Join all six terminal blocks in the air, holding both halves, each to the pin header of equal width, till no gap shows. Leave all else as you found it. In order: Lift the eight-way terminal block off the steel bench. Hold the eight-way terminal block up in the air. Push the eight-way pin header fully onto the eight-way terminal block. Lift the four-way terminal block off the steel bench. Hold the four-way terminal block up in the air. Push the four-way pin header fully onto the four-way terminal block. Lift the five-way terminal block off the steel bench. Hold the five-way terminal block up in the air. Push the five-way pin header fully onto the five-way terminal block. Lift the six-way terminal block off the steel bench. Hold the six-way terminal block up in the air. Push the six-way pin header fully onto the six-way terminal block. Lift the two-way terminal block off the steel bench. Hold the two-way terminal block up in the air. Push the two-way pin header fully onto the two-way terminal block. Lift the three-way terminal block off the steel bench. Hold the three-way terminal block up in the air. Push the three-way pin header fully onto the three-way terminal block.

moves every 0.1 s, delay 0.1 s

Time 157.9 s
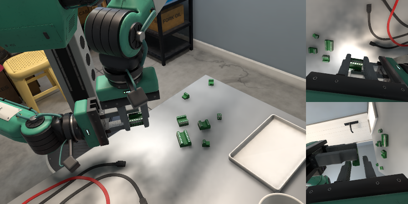C540 R481590347599500517500600500029e347588386 L482591339499600503401500485030e519515420

L537505510
L544510522
L543514534499500500500
L539517540
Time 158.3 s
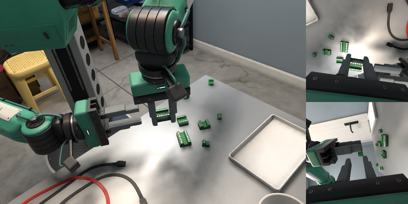C540 R481590347599500517500600500029e347588386 L500595348499600502401499486030e528522434

L537519542499500499500
L534521541499500499500
L531524540499500499500
L525526532
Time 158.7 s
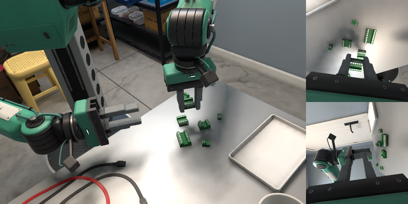C540 R481590347599500517500600500029e347588386 L515606366500600500401500486030e537541456

L516526521500500500500
L508523512
L502516505
L500508502
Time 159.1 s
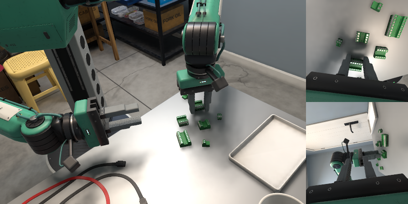C540 R481590347599500517500600500029e347588386 L519616372499600500401499486030e538549463

hold
hold
L499499501
hold
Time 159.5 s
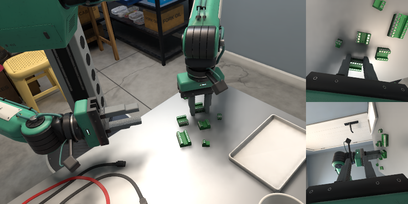C540 R481590347599500517500600500029e347588386 L519617372500600500401500486030e538549463

L499499501499500500510
L499499501499500500509
hold
hold
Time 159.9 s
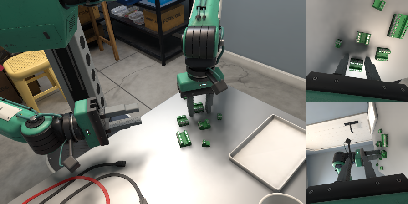C540 R481590347599500517500600500029e347588386 L519617372500600500401499486039e538549463

L499493501500499500500
L500484501501498500500
L502479500501487500500
L504479500500470500500
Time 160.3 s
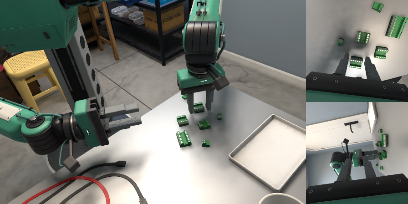C540 R481590347599500517500600500029e347588386 L520611372499600500404499471039e538549463

L506483500500458499500
L507489499500453499500
L506493498500452499500
L506496499501452500500
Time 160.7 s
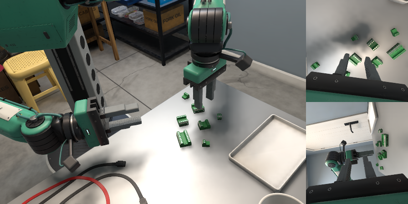C540 R481590347599500517500600500029e347588386 L523607371500600500440500420039e538550463

L507497499500452500500
L507497499500451499500
L506497500500451499500
L506498499500451499500
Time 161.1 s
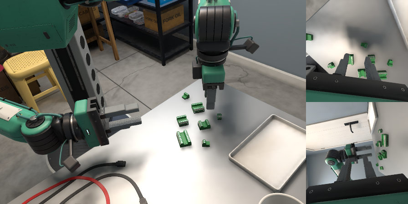C540 R481590347599500517500600500029e347588386 L526606370500600500511500401039e538550463

L507499499500451500500
L507498499500451500500
L506499500500452499500
L506500500500453499500
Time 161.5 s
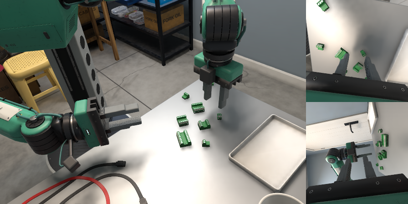C540 R481590347599500517500600500029e347588386 L530606369500600500576500435039e538549463

L506501499500458500500
L505502499500465500500
L503503500500474500500
L501505501500485500500
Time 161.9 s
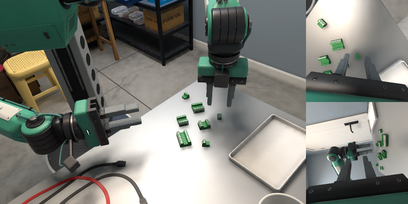C540 R481590347599500517500600500029e347588386 L532608369500600500599500483039e538548462

L500505502500493500500
hold
hold
hold
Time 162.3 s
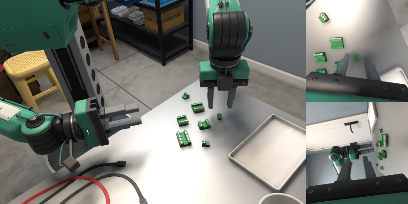C540 R481590347599500517500600500029e347588386 L533610369500600500599500490039e538548462

L498503501500499499486
L498508501
L498512502500499500500
L499514502
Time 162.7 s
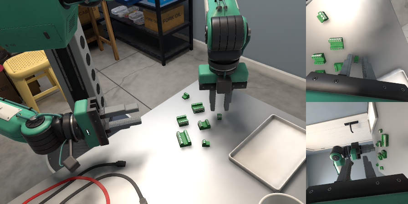C540 R481590347599500517500600500029e347588386 L532613369500600500600500491025e537547461

L500510502
L499505501
L499502501
hold
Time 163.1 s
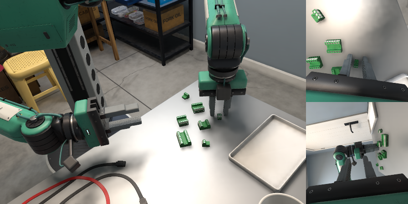C540 R481590347599500517500600500029e347588386 L532617369500600500600500491025e537547461

hold
L499498502
L499498502500500500475
hold
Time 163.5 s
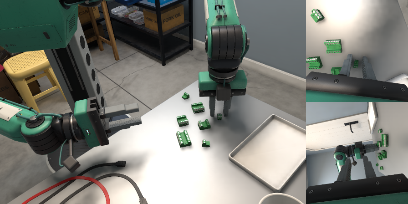C540 R481590347599500517500600500029e347588386 L532617369500600500600500491025e537547461

hold
hold
L499497501
L499489501
L496480499500504500500
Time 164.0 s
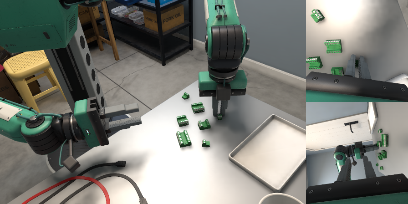C540 R481590347599500517500600500029e347588386 L532615369500600500600500491009e537547461

L486471493500517500500
L474465487500531500500
L466467482500540500500
L462474480500545500500e490461469
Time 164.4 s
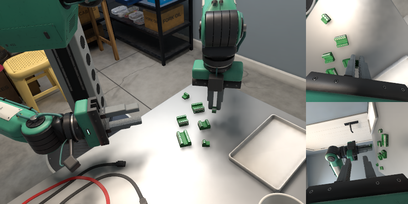C540 R481590347599500517500600500029e347588386 L525604364500600500591500459009e536535454

L461480479500547500500
L460482479500548501500
L459483480499547502500
L459484482499544501500
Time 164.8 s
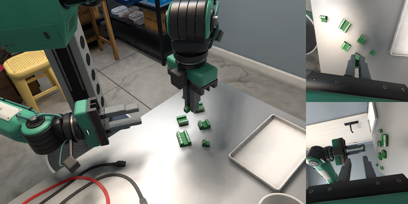C540 R481590347599500517500600500029e347588386 L508595354500600500540500408009e530521440

L463487486499535500500
L466490490500526501500
L475495496500514501500
L484497501500505500500
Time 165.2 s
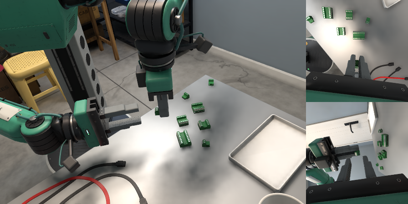C540 R481590347599500517500600500029e347588386 L492590347500600500493500400009e525515431

hold
L498498502
L499499501
hold
